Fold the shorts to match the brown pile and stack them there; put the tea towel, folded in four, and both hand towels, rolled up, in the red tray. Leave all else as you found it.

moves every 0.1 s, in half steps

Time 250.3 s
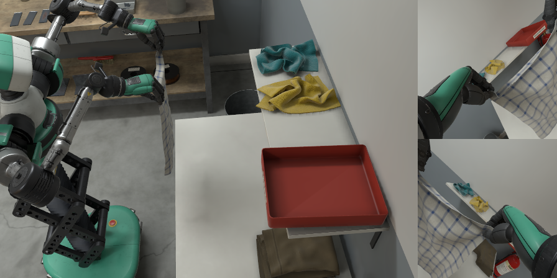C548 R446724497539591516585458533000t513542625i517554626m503550626r488547621l473549609e376713403 L443724561541591489412542524000t516457624i524449626m506453625r488453622l472451609e342715628

hold
hold
R490516497 L490516497
R481534494 L478534493
R471554491 L469554489
R465568489499500503500 L462568488501498502500
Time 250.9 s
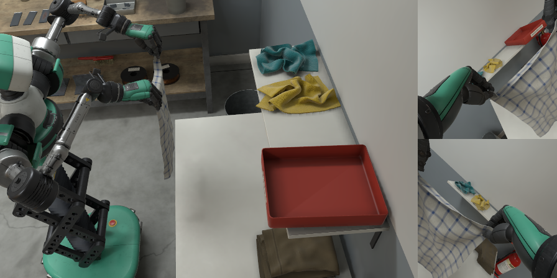C548 R443731495540591515584457533000t513542625i517554626m503550626r488547621l473549609e374716400 L439731560541591489413542524000t516457624i524449626m506453625r488453622l472451609e340718630

R467578490 L464578487
R473580490499498503500e487528479 L473580488
R484582491e488524483 L484584491501500502500
R491586492499500503500 L493586492501500504500
R496592493499500503500 L497592491
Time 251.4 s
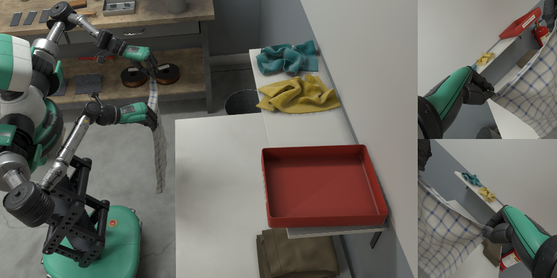C548 R436753493538591515585459533000t513542625i517554626m503550626r488547621l473549609e371724395 L432753557539591490412541523000t516457624i524449626m506453625r488453622l472451609e338727633

R497598492499500503500 L499598492501500504500e506516504
R499598492499500503500 L499600492e513516500
R499596492499500503500 L499594492501500502500e515522501
R498584494499500503500 L498584494499500503500
R499570496499500503500 L501570496
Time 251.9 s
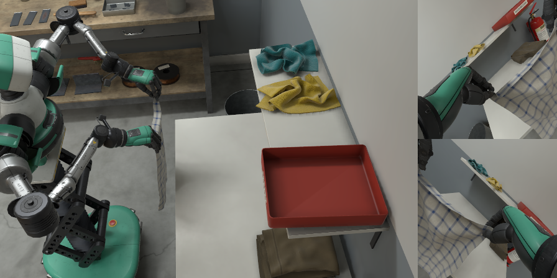C548 R436778491536592514586462534000t513542625i517554626m503550626r488547621l473549609e372734394 L432779555537592490411538523000t516457624i524449626m506453625r488453622l472451609e341732633

R508552497499500503500 L508552497501500502500
R518538498499500503500 L518536498501500504500
R535528499499500503500e518498515 L538526500
R555522500e524494521 L554522498501500502500
R570518502499500503500e528502526 L568518500501500502500e552482474
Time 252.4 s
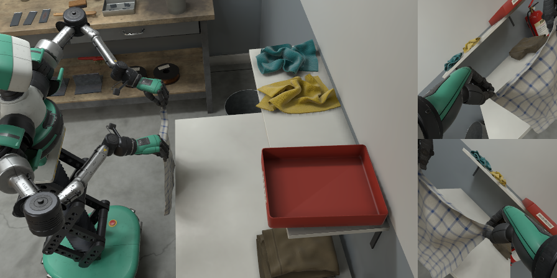C548 R443789491534593513587464534000t513542625i517554626m503550626r488547621l473549609e376736397 L439789554535593491410536523000t516457624i524449626m506453625r488453622l472451609e350732630

R577518502e530502528 L577514502501500502500
R575516502 L575514502501500502500
R568516502501500502500 L568518502501500502500
R562514502 L562516502
R556516502498500501500 L556516502500500500500
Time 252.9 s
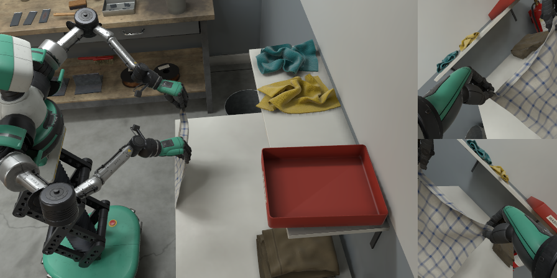C548 R463794492531594513588466534000t513542625i517554626m503550626r488547621l473549609e384737404 L459794555533594491409534524000t516457624i524449626m506453625r488453622l472451609e363730622

R553516501498500501500 L554516503501500502500e538498470
R553516501 L554516503e538496468
R553518501500500500500 L551518502e534498469
R549520502 L549520502501500502500
R549516502501500502500 L549516502
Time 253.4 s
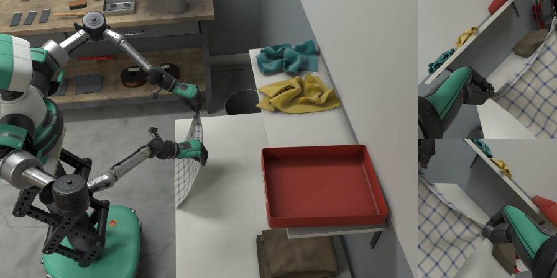C548 R477799492530595512588468535000t513542625i517554626m503550626r488547621l473549609e390739413 L473799556531595492408532524000t516457624i524449626m506453625r488453622l472451609e373729613

R549514502 L549516500
R547516501498502501500 L547518501501498502500
R545516502 L546516504e528516470
R545516502500500500500 L545514502500500500500e524520471
R545516502e518502540 L545516502e525520468
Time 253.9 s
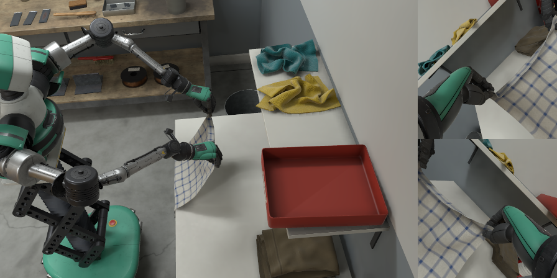C548 R490804493529595511588469535000t513542625i517554626m503550626r488547621l473549609e396740422 L486804557529595492408530524000t516457624i524449626m506453625r488453622l472451609e382732604

R543516502 L543516502e523520467
R542512500 L541514503e525524466
R540516501 L541514503e520524466
R539516502 L539516502e522532465
R532508502 L532508502e516530473
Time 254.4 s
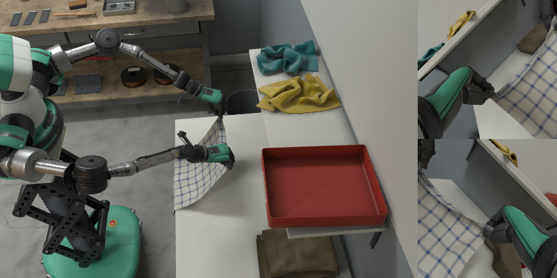C548 R501808494529595512588469535000t513542625i517554626m503550626r488547621l473549609e400743434 L497808558530595492408531524000t516457624i524449626m506453625r488453622l472451609e388738595

R523506501 L523506501
hold
R504498499 L503500501
hold
hold
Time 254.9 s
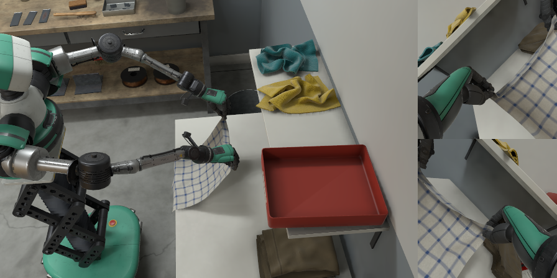C548 R504809494529595512588469535000t513542625i517554626m503550626r488547621l473549609e400744438 L500809558530595492408531524000t516457624i524449626m506453625r488453622l472451609e389741592

hold
hold
hold
hold
hold
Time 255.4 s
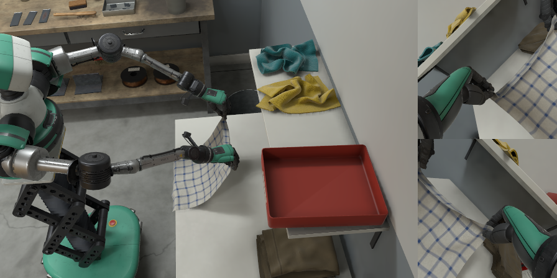C548 R504809494529595512588469535000t513542625i517554626m503550626r488547621l473549609e400744438 L500809558530595492408531524000t516457624i524449626m506453625r488453622l472451609e389741592

hold
hold
hold
hold
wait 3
B502500500
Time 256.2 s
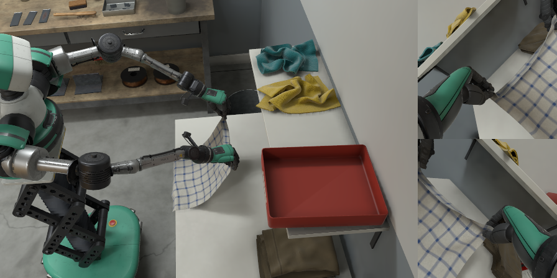C548 R504809494529595512588469535000t513542625i517554626m503550626r488547621l473549609e400744438 L500809558530595492408531524000t516457624i524449626m506453625r488453622l472451609e389741592

B508500500
B517500500
L506504500 B524500500
R509508501 B527500500
B527500500
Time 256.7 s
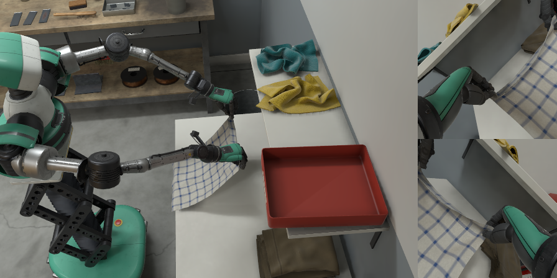C548 R514809495529595511588469535000t513542625i517554626m503550626r488547621l473549609e410744438 L510809559530595492408531524000t516457624i524449626m506453625r488453622l472451609e399741593

B524500500
B517500500
B508500500
hold
hold
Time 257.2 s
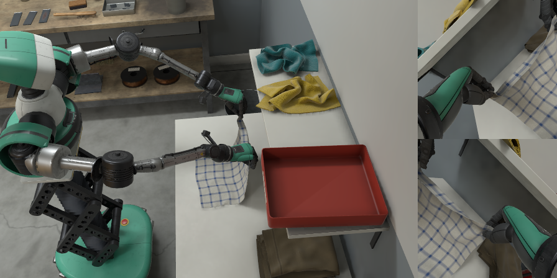C548 R522810495529595512589469535000t513542625i517554626m503550626r488547621l473549609e417744439 L518810559530595492408531524000t516457624i524449626m506453625r488453622l472451609e406741593

hold
hold
hold
hold
hold
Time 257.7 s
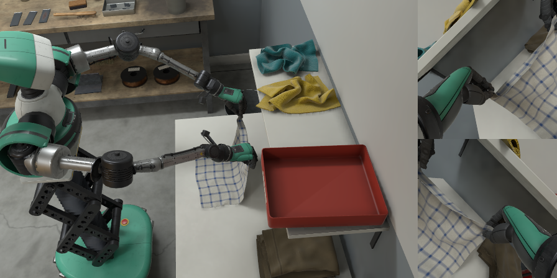C548 R522810495529595512588469535000t513542625i517554626m503550626r488547621l473549609e417744439 L517810559530595492408531524000t516457624i524449626m506453625r488453622l472451609e406741593

hold
hold
hold
hold
hold
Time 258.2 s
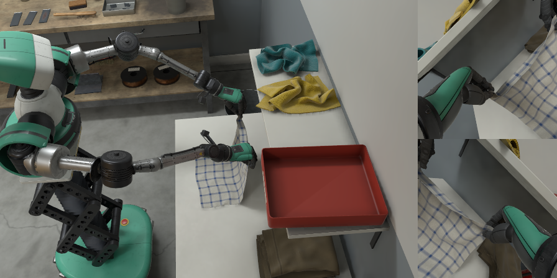C548 R521809495529595512588469535000t513542625i517554626m503550626r488547621l473549609e417744439 L517809559530595492408531524000t516457624i524449626m506453625r488453622l472451609e406741593

hold
hold
hold
hold
R500508494 L497506497
R500518487501500497500 L491514492499500498500e497506505
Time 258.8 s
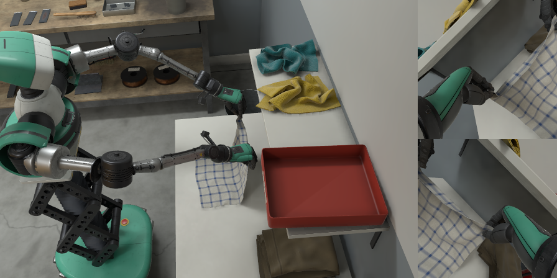C548 R521810494529595512588469535000t513542625i517554626m503550626r488547621l473549609e417745439 L517810559530595492408531524000t516457624i524449626m506453625r488453622l472451609e406741593

R497528480 L483520487499500496500e492514515
R496534476501500496500 L478526484499500496500e490526520
R494536477501500496500 L474528486499500496500
R492532482503500495500 L471528489498500494500
R478532486503500495500 L466526493497500492500
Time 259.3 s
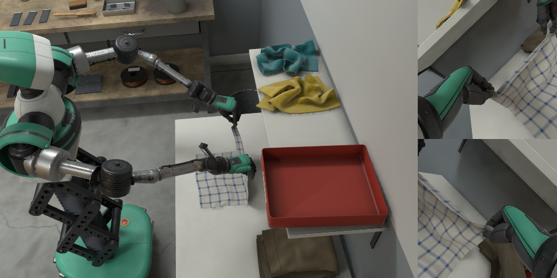C548 R520819489533593513587465534000t513542625i517554626m503550626r488547621l473549609e416751435 L510817555534594491409535523000t516457624i524449626m506453625r488453622l472451609e403749599

R468528486502500493500 L465526495497500492500
R462524488502500493500 L463526496497500492500
R462524488502500493500 L462526494497500492500
R463528491502500493500 L463526496497500492500
R464530493502500493500 L465530497500500494500
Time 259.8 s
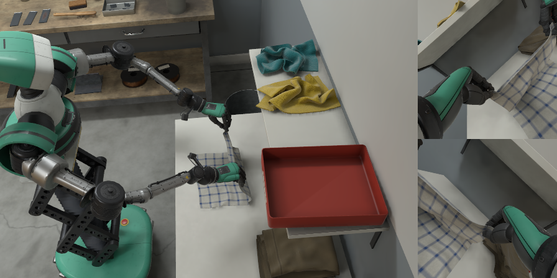C548 R510826486539591515585458533000t513542625i517554626m503550626r488547621l473549609e408763423 L500824553541591489412542523000t516457624i524449626m506453625r488453622l472451609e394761607

R466530494503500495500 L466532499501500496500
R466530494503498495500 L466530499498500494500
R466532494503498495500 L466530501498500494500
R467532496503500495500 L466532499498500494500e474528511
R469532496503500495500 L468532500498500494500e475530506
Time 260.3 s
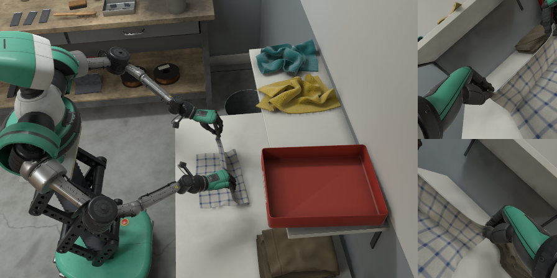C548 R502834485543589517583454533000t513542625i517555626m503550626r488547621l473549609e400774417 L492831552545589488414546522000t516457624i524449626m506453625r488453622l472451609e386771610

R470534498503500495500 L468534500498500494500
R470534498503500495500 L468534500
R468534498501500496500e470534493 L468534500499500496500
R468534498500500494500e469534496 L470534500498498494500
R470534498502500493500 L470536500500498494500
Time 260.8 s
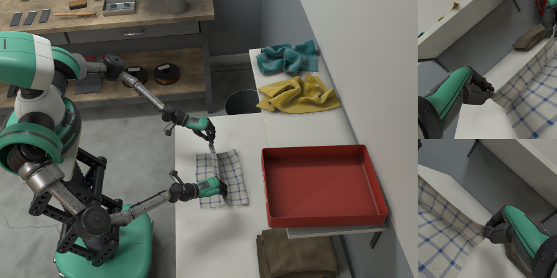C548 R493844485547586518580449532000t513542625i517555626m503550626r488547621l473549609e392784416 L483842551549586487416551521000t516457624i524449626m506453625r488453622l472451609e378780611

R470534498503500495500 L470534500500500494500
R470534500503500495500 L472534499498500494500
R477528499503500495500 L477528501498500494500
R485522499 L484520501
R493512498 L492512501
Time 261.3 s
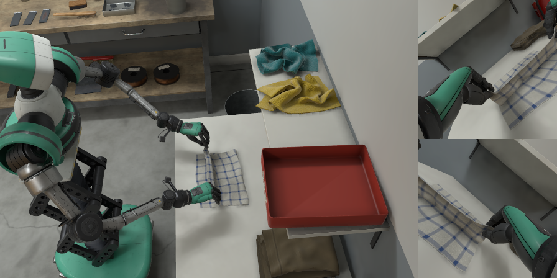C548 R488851484550584520578446531000t513542625i517555626m503550626r488547621l473549609e383792417 L478849551553584486419554521000t516457624i524449626m506453625r488453622l472451609e371788609

L498504501
hold
hold
R494502500499500498500 L494504502499500498500
R487508500501500497500 L487510500
R483514499501500497500 L483518499499500498500
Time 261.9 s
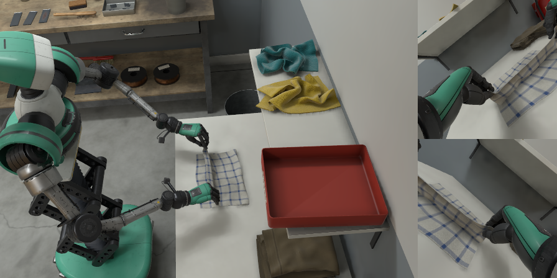C548 R487852484551584520578445531000t513542625i517555626m503550626r488547621l473549609e381794417 L477850551553584486419555521000t516457624i524449626m506453625r488453622l472451609e369790609

R480518498501500496500 L478520499499500496500e481516494
R478518499503500495500 L476524498498498494500e478518493
R478520499503500495500 L477524499498498494500
R480520503501500496500 L476526498499500496500
R479520501501500496500 L476526498501500496500
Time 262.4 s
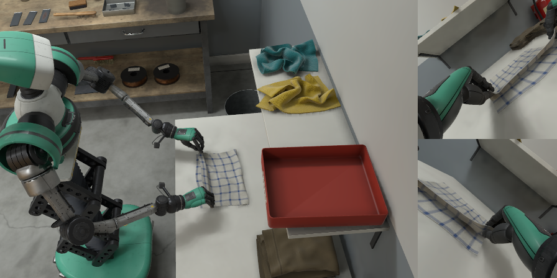C548 R481857484554581521576442530000t513542625i517555626m503550626r488547621l473549609e373801421 L471856550556581485421558520000t516457624i524449626m506453625r488453622l472451609e363794607

R480518503503500495500e465524520 L477526499501500496500
R481520500503500495500e465524522 L478524499499500496500
R485514499e471518520 L482520498499500496500
R487512500 L486514496499500496500
R494504500499500498500 L494508500
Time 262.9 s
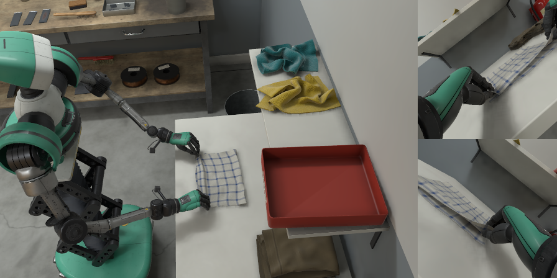C548 R477861484557579522574439529000t513542625i517554626m503550626r488547621l473549609e365806426 L466862550560579484424562520000t516457624i524449626m506453625r488453622l472451609e359797605

hold
L500500500
hold
hold
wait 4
R502498499t505526488i503483493m502493496r500502500l499502500 L501496502t502477489i495515493m499506496r500498500l500498500
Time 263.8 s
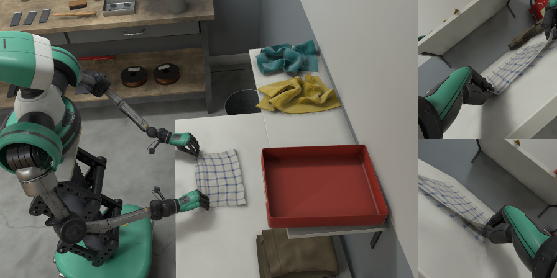C548 R477862484557579522573439529000t513542625i517554626m503550626r488547621l473549609e365806426 L465862550560579484424562520000t516457624i524449626m506453625r488453622l472451609e359798605

R503496501501500502500t503510495i503494497m501503498r499508501l498507501 L501494502501500502500t501493496i497504498m499495499r500493500l499492501
R503494501t501491499i502509499m501514500r499520502l499517501 L502494499t500511500i499489500m499487501r499480502l499480501
R503494501499500503500t499483500i499514500m500516499r500515500l500518500 L504494499501500502500t500518501i502489500m500484501r500485500l500481500
R503494501t500481501i500514500m500516500r501509499l501514499 L504494499501500502500t500521502i500484499m500486500l501486499
R503494501499500503500t500488501i500508500m500507500r501506499 L502494499501500502500t500512501i500490499m500489500r500494499
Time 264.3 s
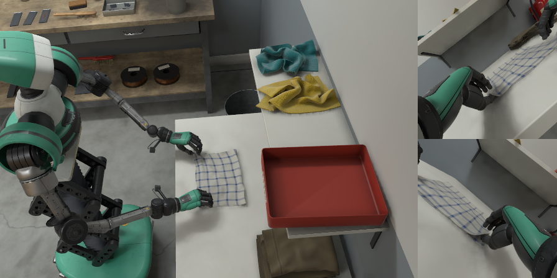C548 R477860484556580522574440529022t515529624i521566626m504566625r487564622l472567610e366805424 L466861550558580485423560520018t515471624i521436626m504438625r488436622l472431610e360797606

R503494501t500496500i500502499 L502494499501500502500t500504500i500495499r500495500
R499496498 L500494500501500504500
R492498494501500502500i500499500 L491496503t500499500i500501500m500499500
R483498487499498503500 L479498507500502500500
R470498481t500501500 L470498512500502500500
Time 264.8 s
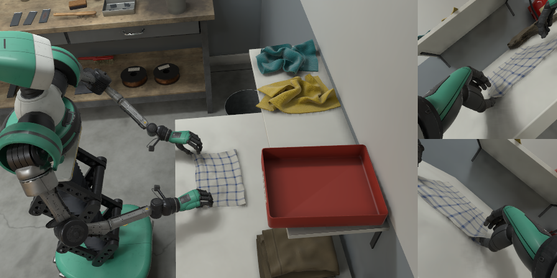C548 R476860483554581522575441530028t515525624i521568625m504568625r488569622l472570609e367803420 L464860551557581485422559521027t515474624i521432625m504432625r487432622l472429609e358796608

R461498479500496500500 L465498514501502502500
R460496482501496502500 L466496512501504502500
R461496486499496503500 L473496509501504502500
R461496492499494503500 L485496507501506504500
R461494496497490505500 L495492504502510506500
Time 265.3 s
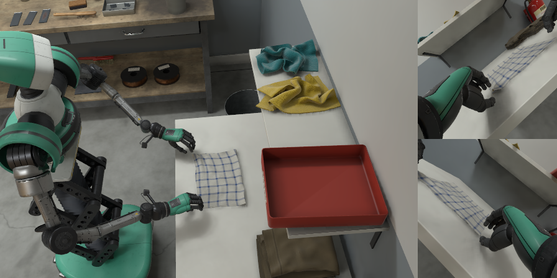C548 R465859478552582523575443533027t515526624i521568625m504568625r488569622l472570609e360800412 L456859553554582484421557524027t515474624i521432625m504432625r487432622l472429609e354793613

R463488502495484510500 L504482501503516509500
R462484506492480513500 L509472497507520515500
R461480511492478515500 L513462494507524515500
R463478515492476515500 L515460493507524515500
R468478517491476516500 L516466492508524516500
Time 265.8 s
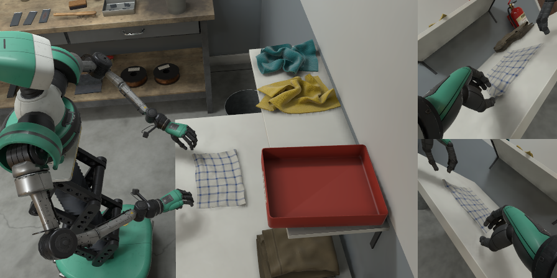C548 R454855481539589526573454550027t515526624i521568625m504568625r488569622l472570609e368786399 L458852552541589479421546541027t515474624i521432625m504432625r487432622l472429609e363781620

R470480518490476514500 L516470492509524514500
R473480520490476514500 L518476490509524514500
R475480525489476512500 L519480487509526514500
R478480529491476510500 L523480486510526511500
R481480532491476511500 L524482483510524511500
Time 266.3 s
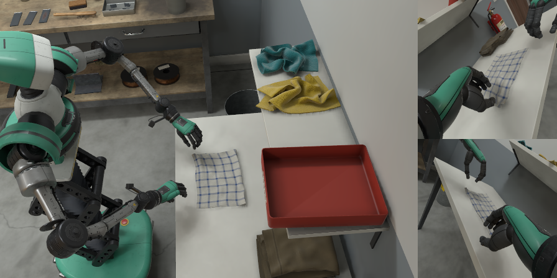C548 R446850487523594523564467569027t515526624i521568625m504568625r488569622l472570609e381770396 L462846549525594479428533561027t515474624i521432625m504432625r487432622l472429609e381762619

R482478535489476512500 L525484481510524511500
R485480537489476510500 L527486480512522511500
R488484534490480508500 L524492483510518509500
R493488523494486506500 L517494488506514506500
R496492512 L506496494503508503500
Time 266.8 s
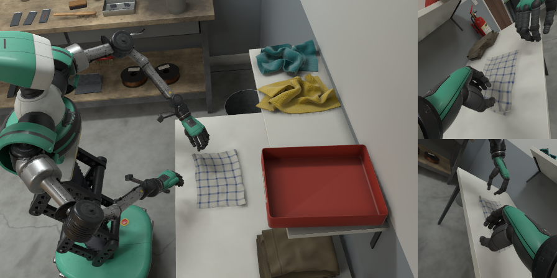C548 R442846495512598518552478583027t515526624i521568625m504568625r488569622l472570609e396756402 L468844545514598483438522576027t515474624i521432625m504432625r487432622l472429609e395749609

hold
R498498501500498500500 L499498498
hold
hold
hold
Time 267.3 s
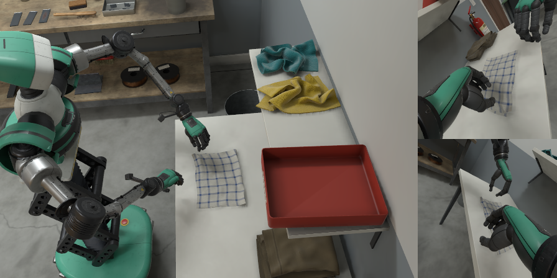C548 R442845495511598518551479583027t515526624i521568625m504568625r488569622l472570609e397755403 L469844545513598483439521576027t515474624i521432625m504432625r487432622l472429609e396749609

B504498500
B511495500
B519492501
B525490501
B530487501
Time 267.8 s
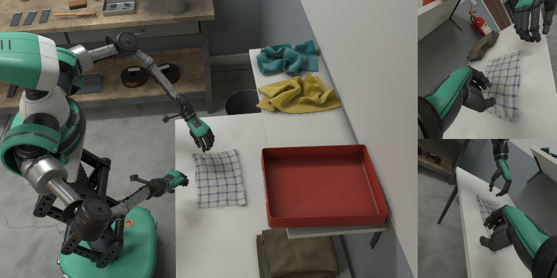C548 R449845493511598518551479584027t515526624i521568625m504568625r488569622l472570609e405755400 L475843543513598483439521576027t515474624i521432625m504432625r487432622l472429609e403749606

B534485501
B537484501
B537484501
B535485501
B533486501
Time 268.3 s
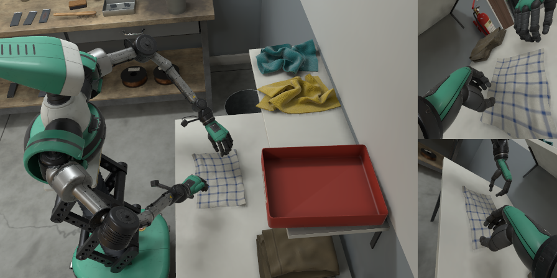C548 R469846486511598518550479584027t515526624i521568625m504568625r488569622l472570609e424755393 L495844536513598484439521576027t515474624i521432625m504432625r487432622l472429609e422749599

B528488501
B522490501
B515494500
B507497500
hold
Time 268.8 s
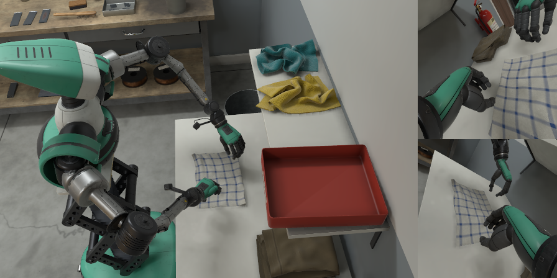C548 R480846482511598518550479584027t515526624i521568625m504568625r488569622l472570609e435755390 L506844532513598484438521576027t515474624i521432625m504432625r487432622l472429609e433749595

hold
hold
hold
hold
R498500520498494501500t500495500i500505500m500504500r500504500l501505500 L501500491503506501500t500505500i500495500m500496500r500496500l500496500
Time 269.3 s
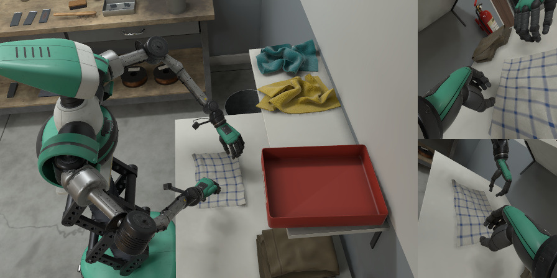C548 R479845483511598518550479584027t515526624i521568625m504568625r488569622l472570609e435755390 L506844532513598484438521576027t515474624i521432625m504432625r487432622l472429609e433749595

R492500545496488501500t500494500i500506500m500506500r500505500l501506500 L500500481505512503500t500506500i500494500m500495500r500494500l500495500
R489500567492482503500m500505500 L501504472507518502500m500495500r500495500
R489504580491478503500 L503510465510524503500
R490506582491474503500 L504512463510528505500
R490510575491474503500 L505514465510526505500
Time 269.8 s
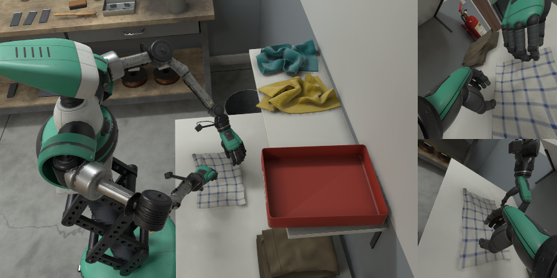C548 R476847500506599513535486593038t515520624i521573625m504574625r488574622l473576609e448749407 L506845525508599488453514587038t515480624i521426625m504426625r487426622l472424609e439748586

R491512566490474501500 L502518470510526503500
R490514558488474502500 L501520472510526503500
R491516549489474504500 L501522477510526503500
R494516538491476503500 L500524481510526505500e511532456
R498518526492476503500 L501524489510526505500e504540463
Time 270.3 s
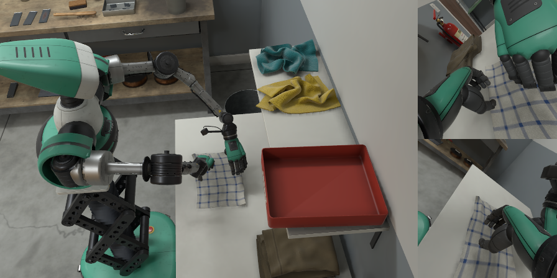C548 R473851514501600504512496599038t515520624i521573625m504574625r488574622l473576609e456740436 L507851519502600496476504597038t515480624i521426625m504426625r487426622l472424609e444753573

R499518515492478503500e500498557 L500526494510522503500e502540463
R498526507494486500500e500518530 L501530496505514503500
R497538499e499534511 L499538496
R497540499e499540503 L499540498
R500534500500500500500e498534501 L500532500e490536484
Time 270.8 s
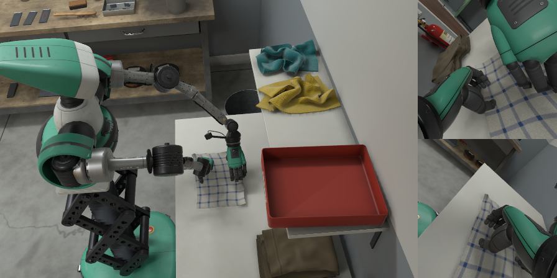C548 R473860516500600500501500600038t515520624i521574625m504574625r488574622l473576609e456745444 L507860518499600500487500599039t515480624i521426625m504426625r487426622l472424609e444764564

R500528500e497528499 L498528501
R500520500 L499522503
R500512500 L500512500
R499508498 L500508500
hold
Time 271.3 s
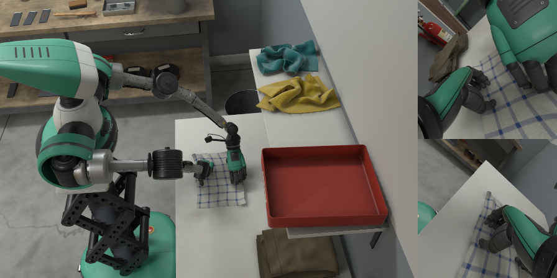C548 R473863516500600500501500600038t515520624i521573625m504573625r488574622l473576609e456749445 L507864518500600500487500599039t515480624i521426625m504426625r487426622l472424609e443769561

hold
Rt501502500i500499500m500498500r500498500l499499500 Lt499498500i500501501m500501500r500502500l500501500
Rt500505500i500496500m500495500r500494500l499496500 Lt499494500i500504500m500505500r500505500l500505500
Lr500505500
Ri500496500m500495500r500494500l500495500 Li500505500m500505500r500506500l500505500
